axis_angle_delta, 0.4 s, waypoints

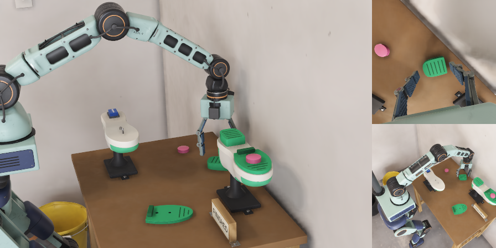R 658 -26 54, -1 0 -100, 85 -53 0, 93. Camera 81 -1742 876, 25 89 -37, 96 -28 -5

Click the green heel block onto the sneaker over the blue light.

position: 0.0 -0.1 -2.4
